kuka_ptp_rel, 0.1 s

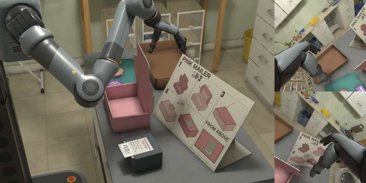R joints 34 42 -21 123 34 -100 45, 572 -192 372, -1 -1 -100, 100 0 -1, 96, tips 17 -13 122, 29 106 123, 6 107 125, -18 107 121. L joints 55 80 -54 129 57 -67 62, 564 192 355, 0 0 -100, -99 10 0, 96, tips 17 13 122, 29 -106 123, 6 -107 125, -18 -107 121. Torso joints 781. Base. Camera 177 -1414 1044, 19 81 -56, 97 -23 -1

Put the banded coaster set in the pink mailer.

R: PTP_REL {A1 0.00, A2 0.00, A3 0.02, A4 -0.21, A5 0.04, A6 0.15, A7 -0.10}
L: PTP_REL {A1 -2.94, A2 2.07, A3 -0.50, A4 0.18, A5 1.00, A6 6.07, A7 -6.64}
